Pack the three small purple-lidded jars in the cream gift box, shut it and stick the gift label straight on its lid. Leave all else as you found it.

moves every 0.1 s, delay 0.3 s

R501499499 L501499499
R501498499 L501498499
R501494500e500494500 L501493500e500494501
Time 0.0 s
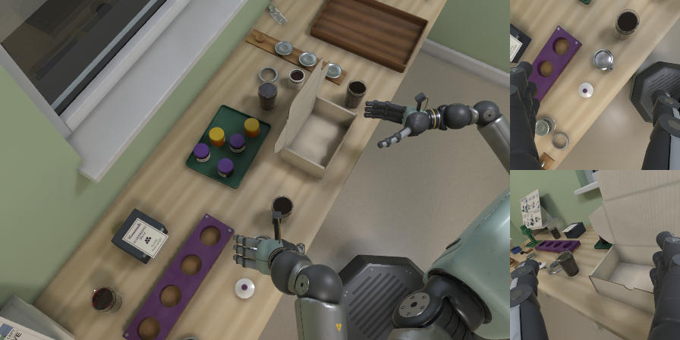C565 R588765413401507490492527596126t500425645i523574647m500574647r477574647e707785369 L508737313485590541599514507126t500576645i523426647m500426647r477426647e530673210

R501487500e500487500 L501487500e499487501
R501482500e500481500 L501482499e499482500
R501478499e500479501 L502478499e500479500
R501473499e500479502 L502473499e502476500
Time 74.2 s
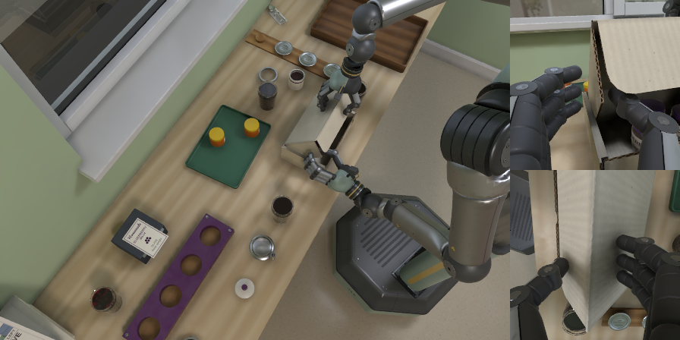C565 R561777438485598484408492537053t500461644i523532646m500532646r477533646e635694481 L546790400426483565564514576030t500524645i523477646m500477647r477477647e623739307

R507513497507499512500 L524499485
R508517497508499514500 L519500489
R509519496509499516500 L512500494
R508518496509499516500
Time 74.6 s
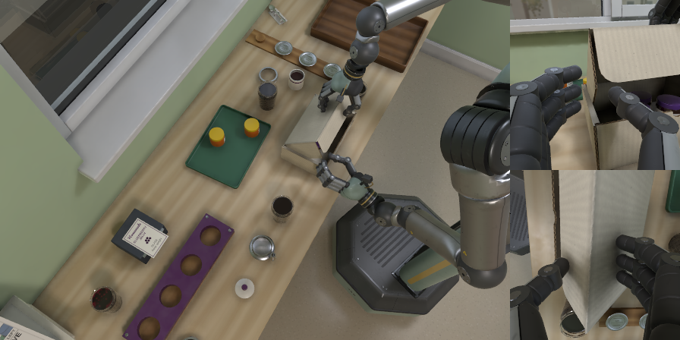C565 R561779437480597487408485536052t500462644i523531646m500531646r477532646e638696483 L556790393426483565564514576030t500524645i523477646m500477647r477477647e629735304

R507516496508500514500e520513506 L501499499
R506514496507500511500
R504508498504500507500
R502504499
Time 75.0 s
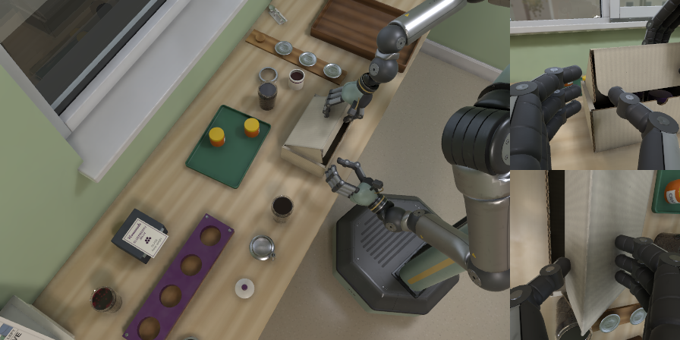C565 R564786436459591499413461532049t500464645i523530646m500531646r477531646e648703486 L562790390426483565564514576030t500524645i523477646m500477647r477477647e632733302

hold
hold
R500500500
hold
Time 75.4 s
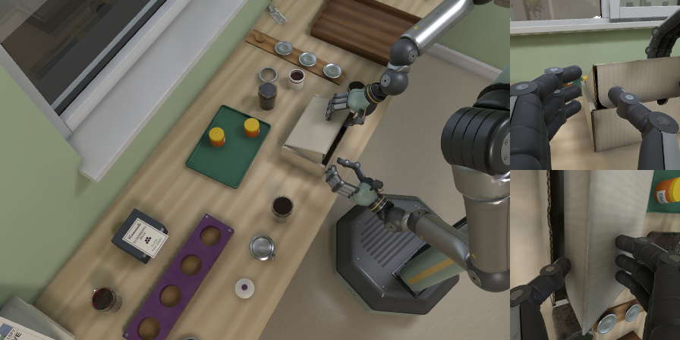C565 R566789435449586504418450529050t500463645i523530646m500531646r477531646e652706488 L562790390426483565564514576030t500524645i523477646m500477647r477477647e632734302

L500500500
hold
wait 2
R503501498500499496500t500502500i500499500r500499500 L492494492496500502500
R506502497500498492500t500501500i500499500m500499500r500499500 L481488483491500503500e483489475
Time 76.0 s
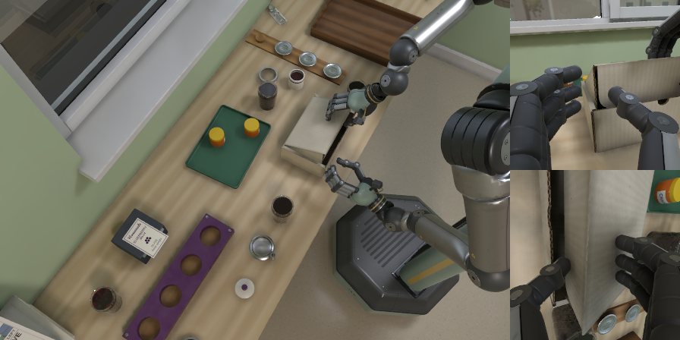C565 R566789435449586504418450529050t500463645i523530646m500531646r477531646e652706488 L561790390426483565564514576030t500524645i523477646m500477647r477477647e632734302

R508503495500498489500t500499500i500499500m500500499r500500499 L473484475488500503500e476483465
R508504495500498487500i500499500m500500499r500500499 L469482470486501504500
R508506495501498489500i500499500m500500499 L465481469484501504500
R507509496502499494500t500499500i500500499m500501501r500501501 L463481469483500505500
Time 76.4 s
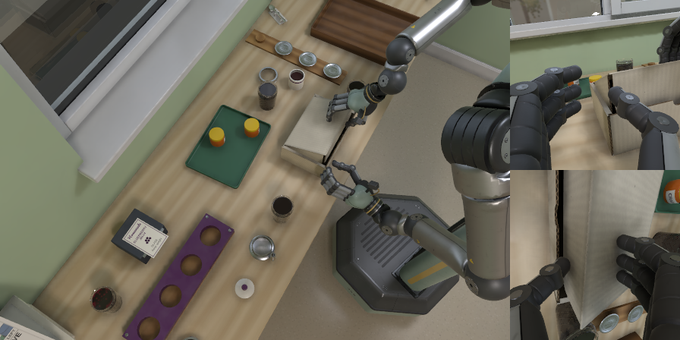C565 R567790435456590503414457528052t500462645i523532647m500532646r477533646e650706487 L556787385426487566563522574030t500524645i523477646m500477647r477477647e629731297

R507513497504499498500t500498500m500502501r500502501 L461485470483500505500
R506516498505499500500t500499500 L459489471483501505500
R503515498504500500500r500501500 L457493472483501505500
R502511499503500499500 L455497472483500505500e465479485
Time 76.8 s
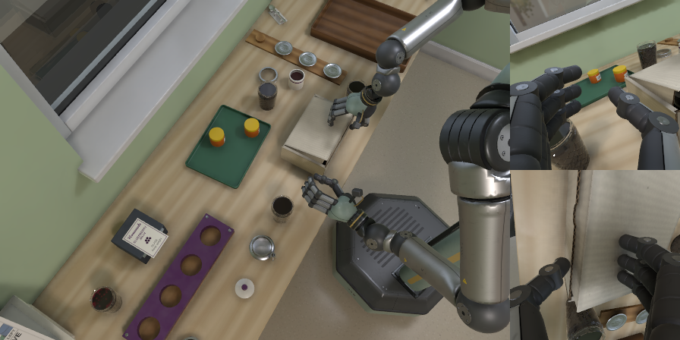C565 R570793433467594505409467526054t500462645i523534646m500534646r477534646e645706482 L540780372428499569562543566030t500524645i523477646m500477647r477477647e617720280

R501506499i500499500 L455500474484500504500
R501500500r500499500 L454500474484500505500
R502489500m500499500 L454500474483500505500
R501475500 L455500475483500504500
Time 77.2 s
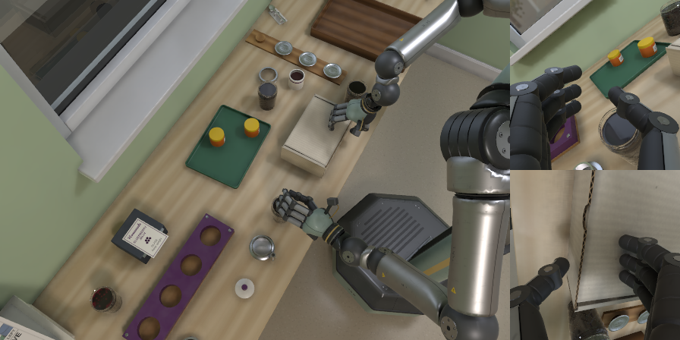C565 R571799433467594510409466523057t500461645i523534646m500535646r477536646e643709479 L521778359428512569559562551030t500524645i523477646m500477647r477477647e603710271

R500467501i500502501m500501500r500501500e493486505 L455500474483500505500e466481497
R501469500i500503501r500502500 L455500474483501505500
R501481500m500502500 L454501475483501504500
R501493500 L454503477483500504500
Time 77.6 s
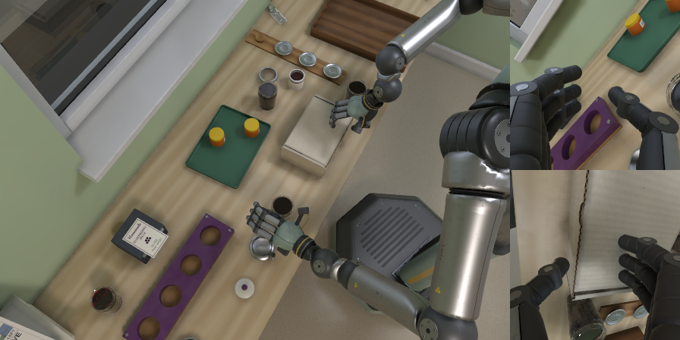C565 R571792433467594510409466523056t500461645i523534646m500535646r477535646e643707480 L500779348427524564555577533030t500524645i523477646m500477647r477477647e589702268

L454506478484500505500
L454507480485500504500e471499512
L454510481485500504500e470501515
L454512483485500504500
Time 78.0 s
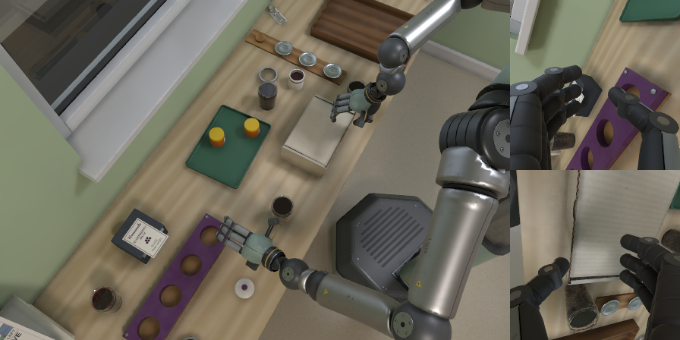C565 R571785433468594510409466523058t500461645i523536647m500536646r477537646e641703482 L479781336426535558550586511030t500524645i523477646m500477647r477477647e575696268

L454512484486500504500
L458511485487500503500
L464509487488500503500
L474507490491500502500
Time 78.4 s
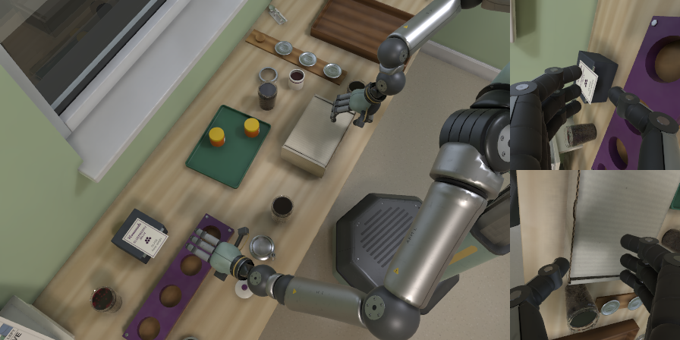C565 R571785433468594510409466523058t500461645i523536647m500537646r477537646e641703481 L458786328424542550544589492030t500524645i523477646m500477647r477477647e563697274

L486503494495500501500
L497500498
hold
hold
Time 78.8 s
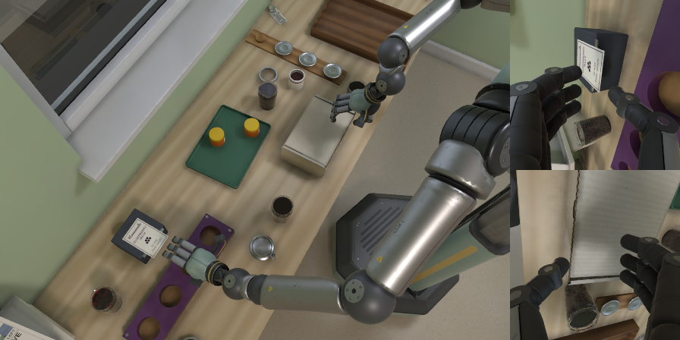C565 R571785433468594510409466523058t500461645i523536647m500537646r477537646e641703481 L444790322423547544541588478030t500524645i523477646m500477647r477477647e555702282

hold
L501498500
L502497500
hold
R501499500 L502498500
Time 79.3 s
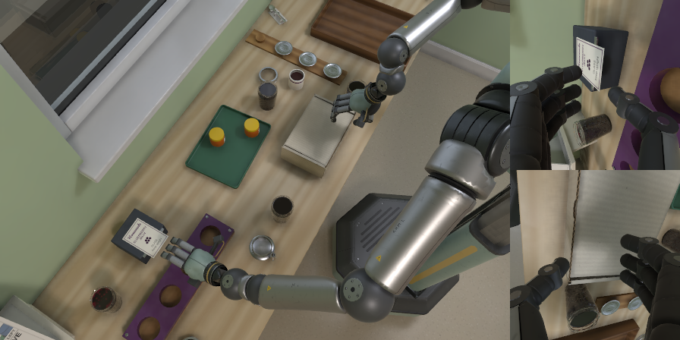C565 R571785433468594510409466523058t500461645i523536647m500537646r477537646e641703481 L443790322423547543541588477030t500524645i523477646m500477647r477477647e555703283

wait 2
Rt500508500i500494500m500495500r500495500
Rt500503502i500495500m500496500
Rt500512498i500495500m500496500
Rt500513497i500495500m500496500r500496500
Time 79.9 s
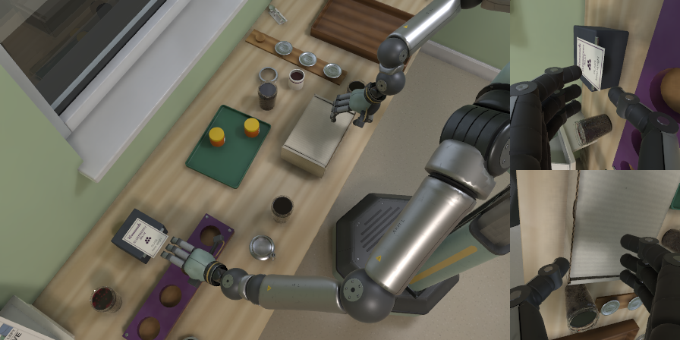C565 R571785433468594510409466523058t500461645i523536647m500537646r477537646e641703481 L444790322423547543541588477030t500524645i523477646m500477647r477477647e555702283

Rt500513497i500495500m500496500r500496500
Rt500512496i500495500m500496500r500496500
Rt500512495i500496499m500496500r500496500
Rt500512495i500497500m500496500r500496500
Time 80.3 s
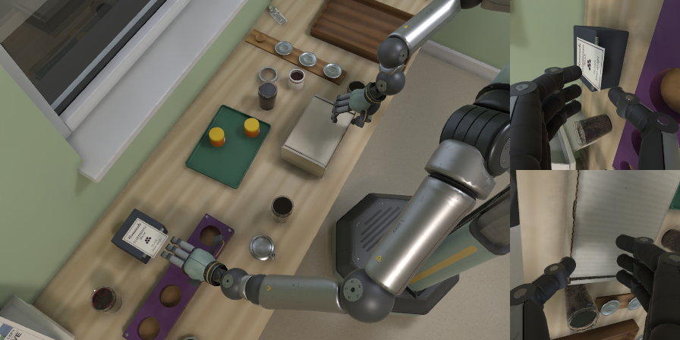C565 R571785433468594510409466523043t500471644i523531647m500532646r477532646e641703481 L444790322423547543541588477030t500524645i523477646m500477647r477477647e555702283

Rt500511495m500496500r500496500
Rt500510495
Rt500509496
Rt500508496
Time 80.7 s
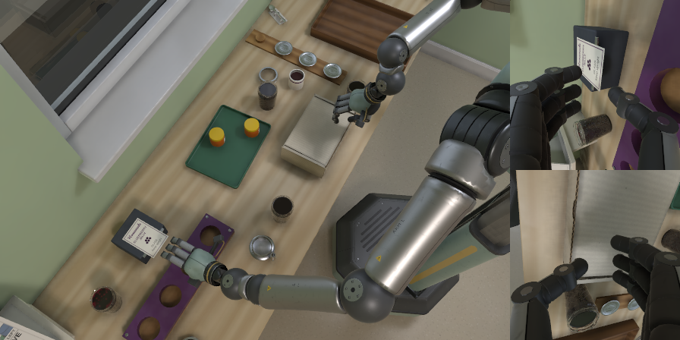C565 R571785433468594510409466523025t500485639i523526646m500527646r477527646e641703481 L444790322423547543541588477030t500524645i523477646m500477647r477477647e555702283

Rt500507497 L501499501
Rt500507497 L496502504
Rt500506498 L490505508
Rt500506498 L485508511
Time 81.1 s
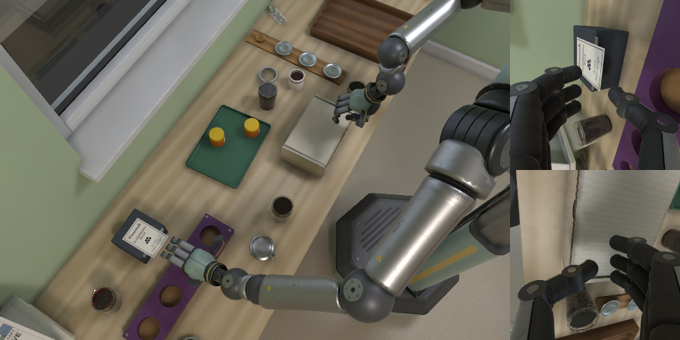C565 R571785433468594510409466523012t500495635i523525647m500525646r477524646e641703481 L444790322423547543541588477030t500524645i523477646m500477647r477477647e555702283

Rt500506497 L484510511499499500500
Rt500506497 L484509511
Rt500506497 L486508510
Rt500506497 L488506507
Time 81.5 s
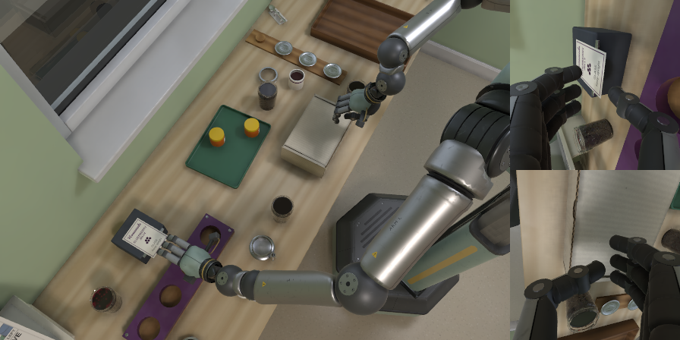C565 R571785433468594510409466523005t500502632i523525647m500525646r477524646e641703481 L439793325423547543541588478030t500524645i523477646m500477647r477477647e552707288

Rt500506497 L492505505
Rt500506497 L496502503
Rt500507493 L500499501
Rt500507494
